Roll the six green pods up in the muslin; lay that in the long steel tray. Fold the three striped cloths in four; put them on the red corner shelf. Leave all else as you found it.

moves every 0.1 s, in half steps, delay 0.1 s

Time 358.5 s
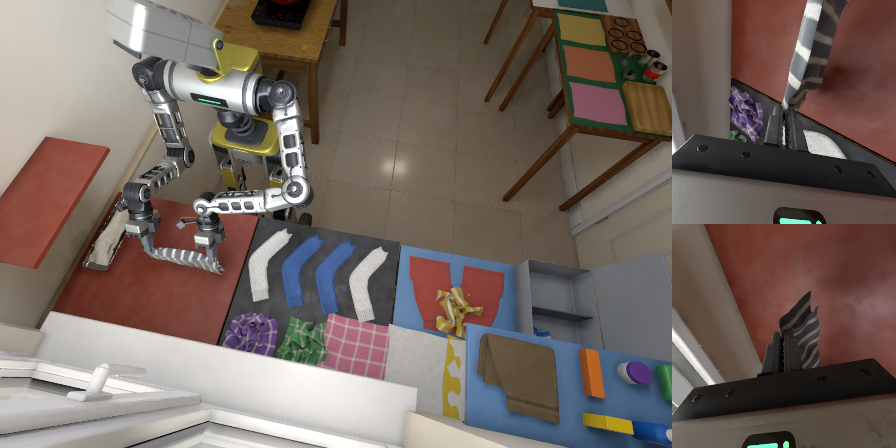C564 R346764349491582444513557581004e358754443 L401765340491583445514556582005e477708375

R495522484486504503500 L496522478486504503500
R501528508488502501500 L500528506488502503500
R504528524490500501500 L504530524490500503500
R504526530492500503500 L506528530492500501500
R500500500500500500500 L500500500500500500500
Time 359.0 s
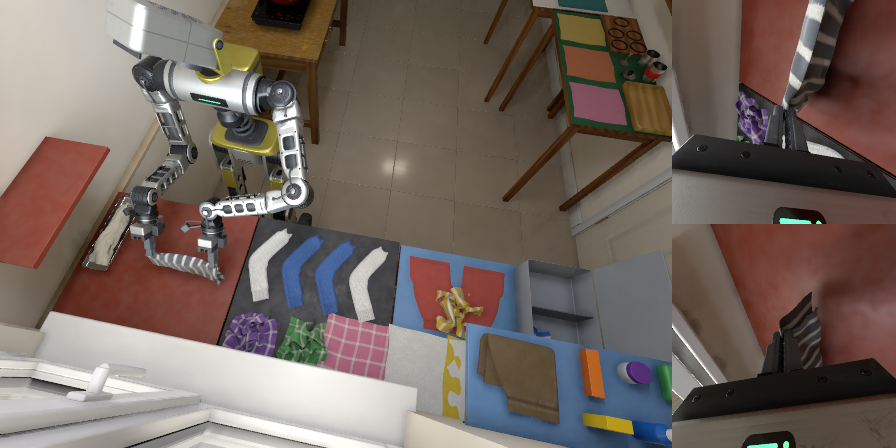C564 R345771349488576436514565575004e359757449 L401772339488576436514565575005e477712377

hold
hold
hold
hold
hold
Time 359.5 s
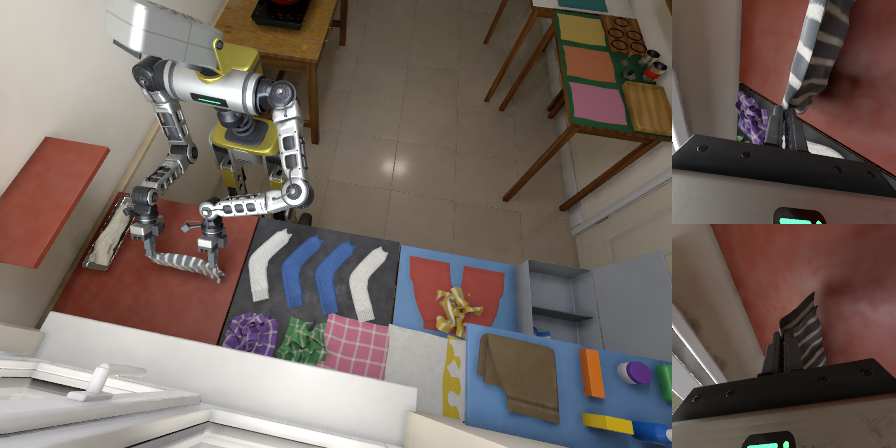C564 R345770348488576436514565575004e359757449 L401771338488577437514564575005e477712377

hold
hold
hold
hold
hold
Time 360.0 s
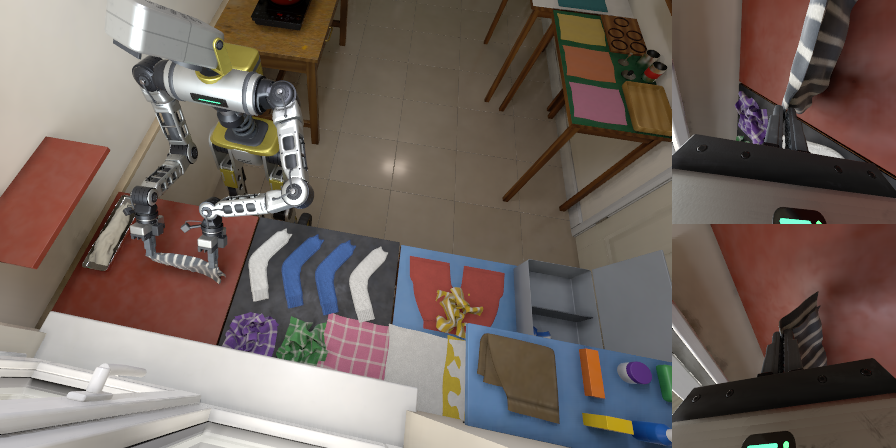C564 R345770348488576436514565575004e359757449 L401771338488577437514564575005e477712377

hold
hold
hold
hold
hold
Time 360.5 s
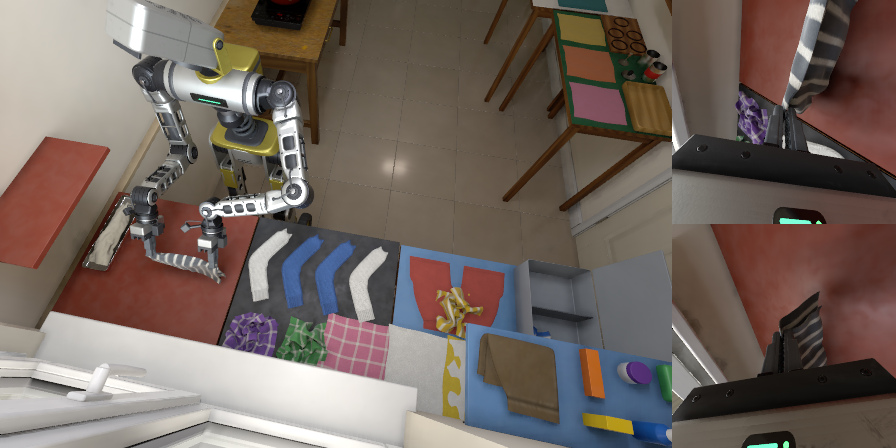C564 R345770348488576436514565575004e359757449 L401771338488577437514564575005e477712377

hold
hold
hold
hold
Re492500501
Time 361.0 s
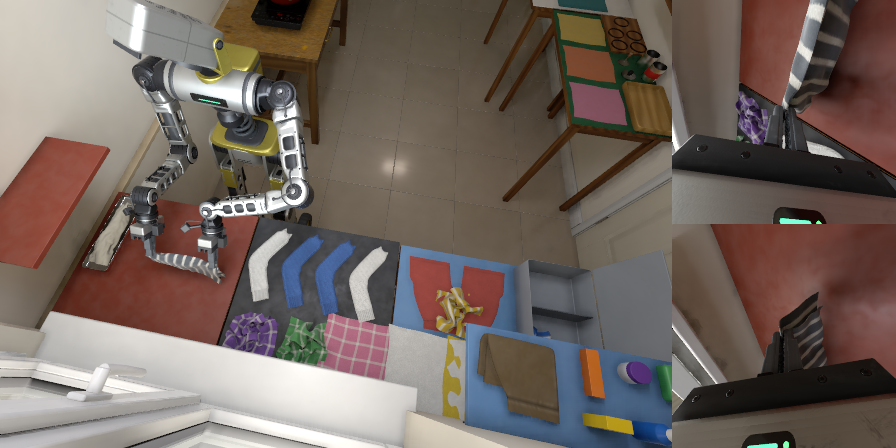C564 R345770348488576436514565575004e359757449 L401771338488577437514564575005e477712377

Re464500503
Re436498503
Re426494501
Re426488499
Re428484497
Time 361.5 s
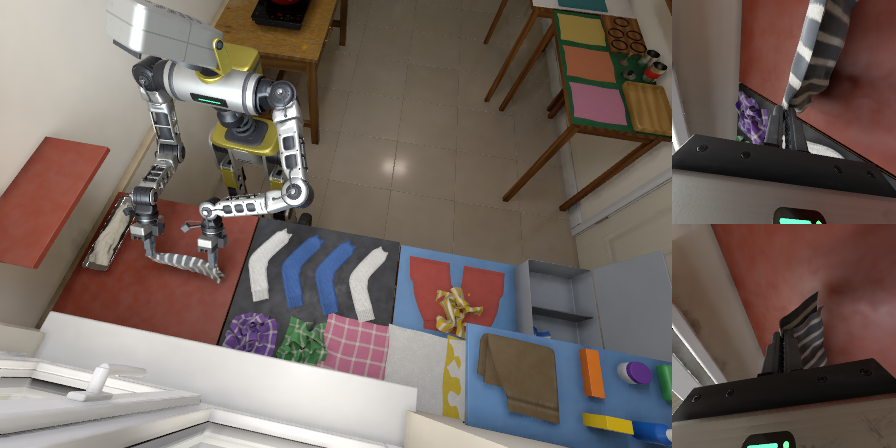C564 R345771348488576437514565575004e347756450 L401771338488577437514564575005e477712377

Re429480495
Re431474493
Re445476492
hold
hold
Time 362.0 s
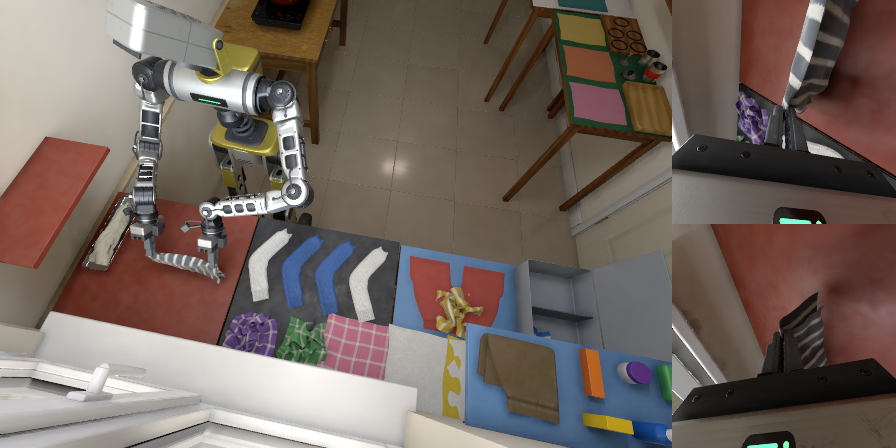C564 R345771348488576436514565575004e329750448 L401771338488577437514564575005e477712377

hold
R500500500
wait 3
R503506508498500500500 L501506508498500500500
R503514516 L503512516
R504522524496500502500 L506518524496500500500
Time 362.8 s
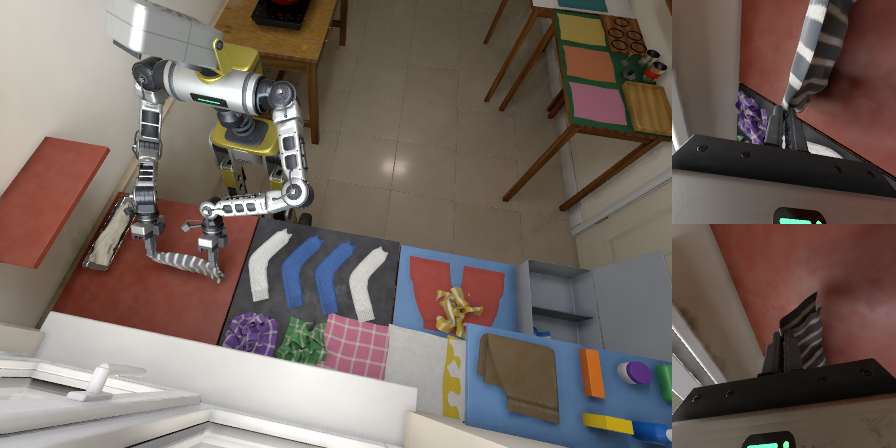C564 R346772349489576436514565575004e328750449 L401772339488576436514565575005e477712377

R506526530494500502500 L508524527494500502500
R506528534 L506528534494500502500
R507528536496500500500e495506542 L507526536
R507528536496502500500e495506542 L505528538496500500500
R507530536496502500500 L507530536496500500500
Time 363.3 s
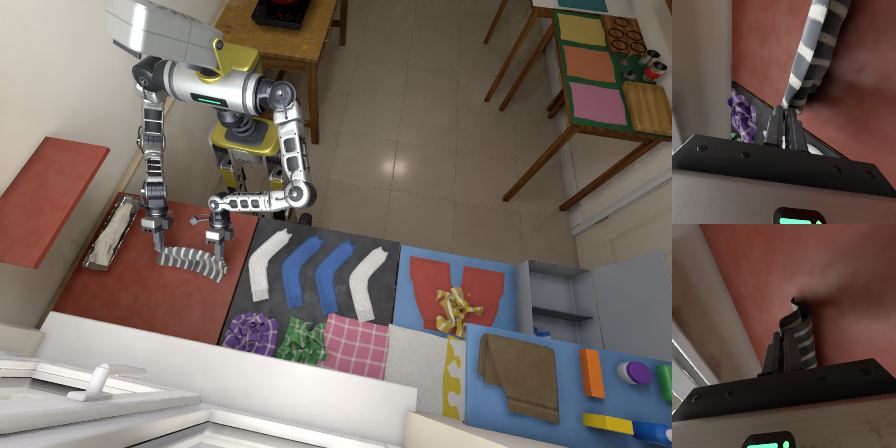C564 R347779358488573433513568572004e328753460 L403779348487573433513568572005e479717379

R507530536496500500500 L507528536496500500500
R507528536496500500500 L507528538496500500500
R507526536496500500500 L507526536496500500500
R506524534496500500500 L508524533496500500500e497514508
R506522534496500500500 L506522534496500500500
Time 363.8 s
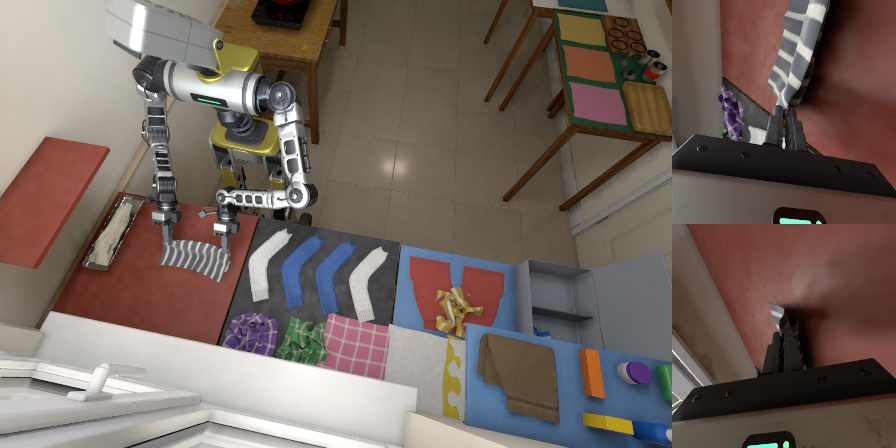C564 R349787368487571430513571569004e328754472 L405786358487570430513571569005e479724383

R506520532496500502500 L506520532
R506520532 L506520532498500500500
R506520532496500500500e499496534 L506520532496500502500
R506520532 L506522534
R508520531498500500500 L506520532498500500500
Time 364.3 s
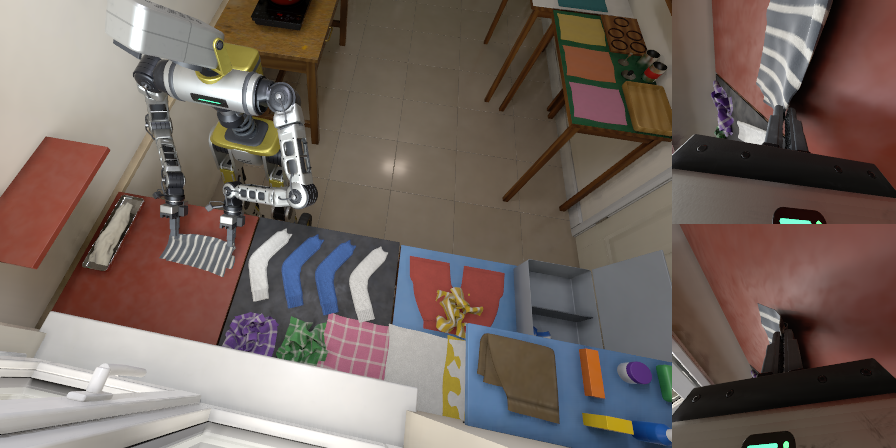C564 R351792377486568428512573567004e329754482 L406792367486568428512573567005e478729386

R506516526498500500500 L506514524498500500500
R503510516498500500500 L503510516498500500500
R501504508 L501506508
hold
L502500500
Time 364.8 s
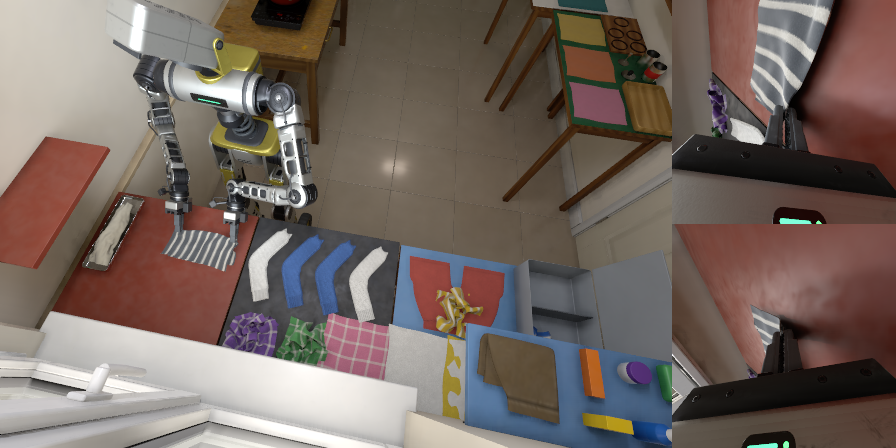C564 R352795382486567427512574566004e330753488 L407795372486567427512574566005e478732389

hold
L500500500
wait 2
Le514520521
Le525538542
Le528542550
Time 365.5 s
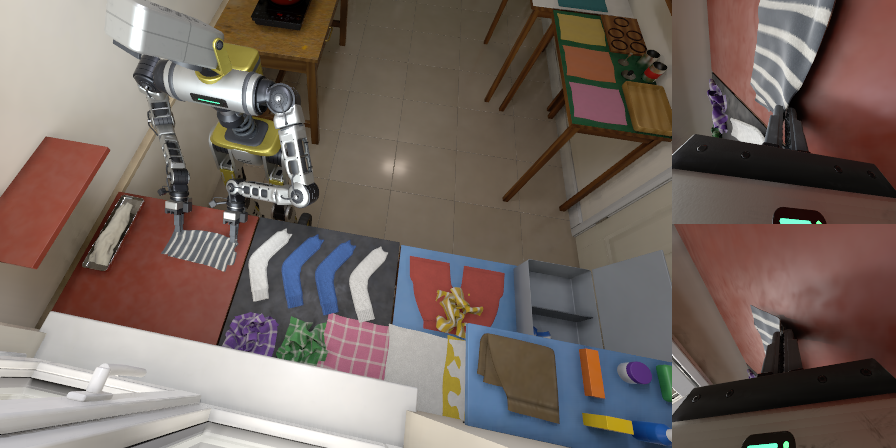C564 R352795382487567427512574566004e330753488 L407795372486567427512574566005e479734390

L500500500e522540551
Le518538553
Le516536557
Le512536559
Le508534560
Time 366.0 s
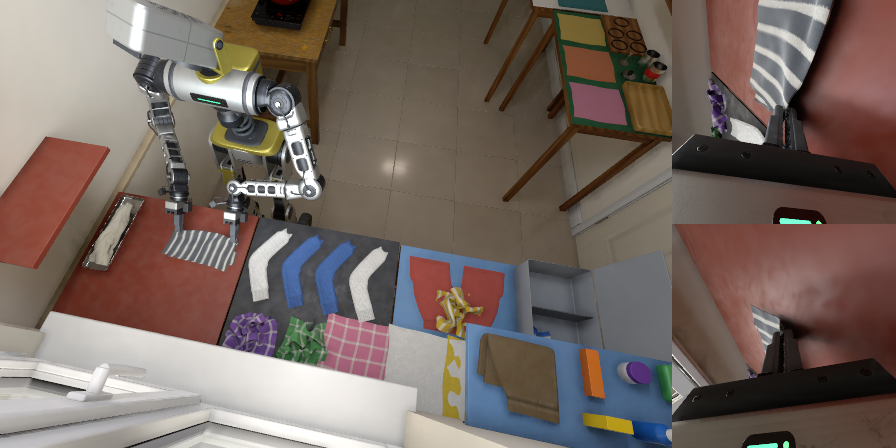C564 R352795382486567427512574566004e330753488 L407795372486567427512574566005e485745405

Le505532562
L500500500e502522548
Le500510522
L500500500
hold
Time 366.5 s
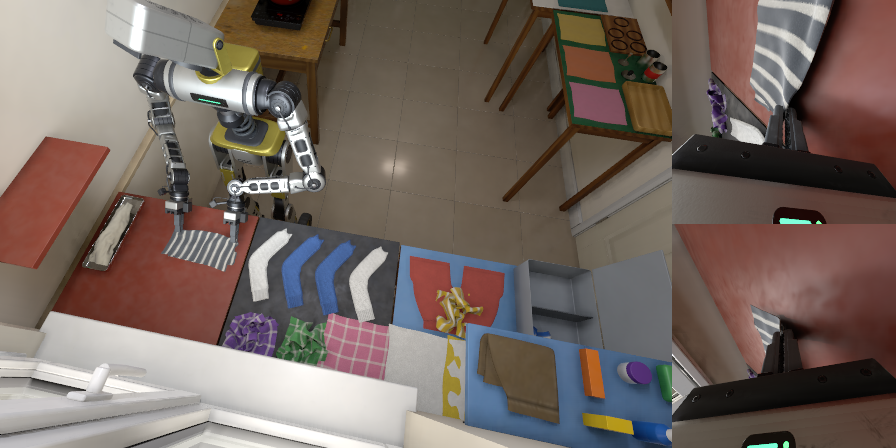C564 R352795382486567427512574566004e330753488 L407795372486567427512574566005e486752418

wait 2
L500498498495504492500
L500494494491510487500
L497492492489514481500
L497490492488518475500
L495488492488518473500
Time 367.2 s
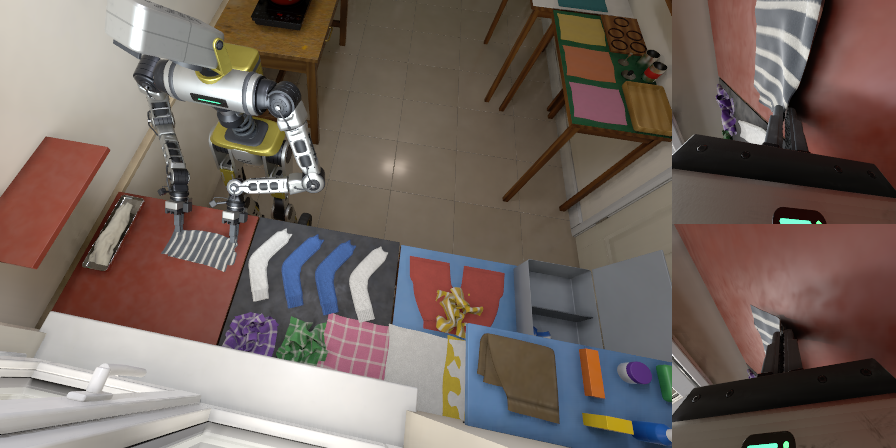C564 R352795382486567427512574566004e330753488 L407794371488564424523576561005e486751416

L495488490486518473500
L493492490488518471500
L493492490488518471500
L493490492488518471500
R500500500500500500510 L493490492490516471500
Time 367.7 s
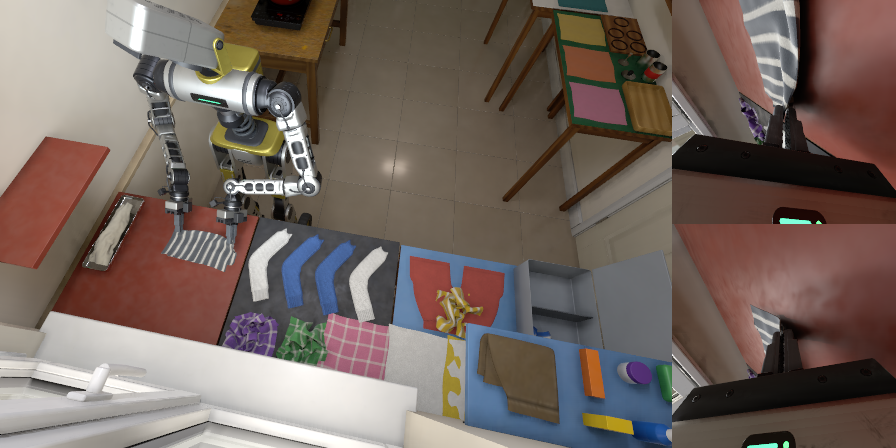C564 R352795382486567427512574566004e330753488 L406791368490558419553572545005e483750411

R500500500500500500508 L491492493492516471500
R500500500498500500516 L491494493492516469500
L491494493492516469500
R500504506502500500503 L491494493492516469500
R497492518 L491496493494516468500e480490477
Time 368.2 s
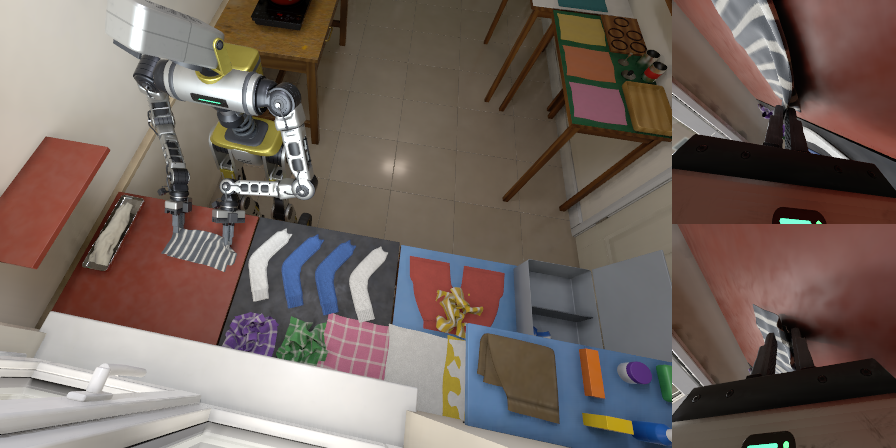C564 R352794382486566426512575565022e330753488 L403789366493553415578555528005e478748407

R493482537502502500503 L489498493496514468500
R483480547504508496500 L487496493496514468500
R476490552507516489500e485480537 L488498495498516468500
R469504548511522485500e490482533 L488498495498516468500
R465514545513526483500e500488528 L488498495500516468500
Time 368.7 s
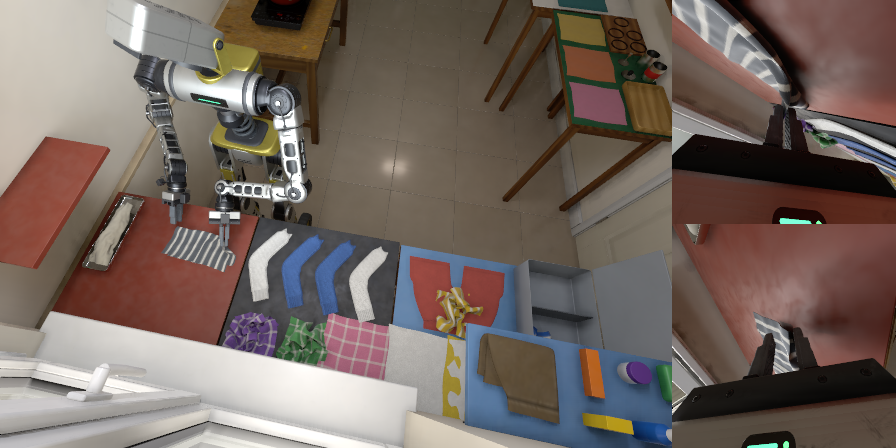C564 R349791392485569430519572567027e328750496 L401788364496550414595529513005e473746402

R465520545515528483500e502490526 L488500495500516468500
R465520547515528483500 L486500495500514468500
R465520547513528483500 L486500495500514468500
R465522549515528483503 L486498495500516468500
R460528553517528483503e518494529 L484500497500516468500
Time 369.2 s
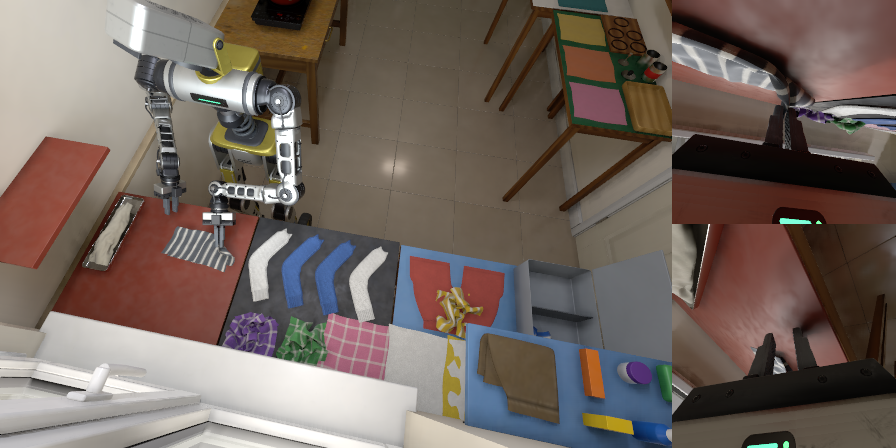C564 R339795404481580443548558566025e328746504 L397788363499550413600499498005e466743398

R456536559521530484500e524494530 L482500497500516468500
R453544566523530486500e522494526 L482500497500516468500
R449550572525530486504e530498526 L482498497502516468500
R444556578529528488500e526498522 L482498499501516466500
R440564587531528490500e509492519 L478498500499518466500
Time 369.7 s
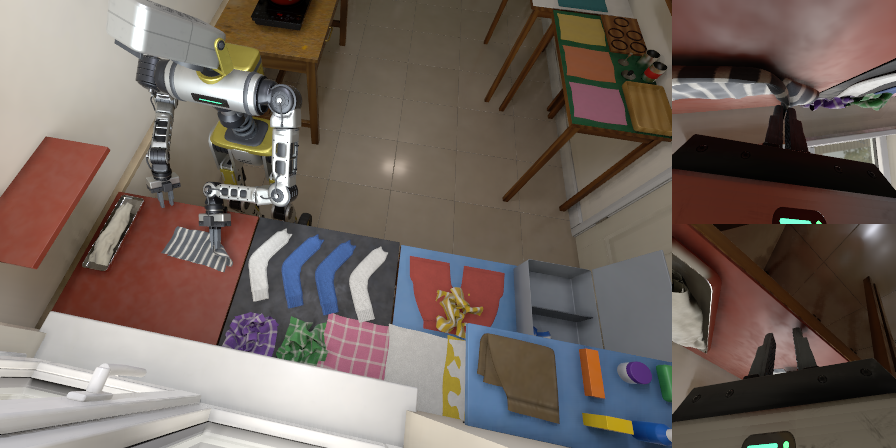C564 R333796412486587453574540553026e334745510 L393788362501550414593468483005e460740395

R437572593535530491500e499490516 L476498500500518468500
R500498494498500500500 L498500500500498502500
L512504497501490516495
R503496492 L508500499
hold
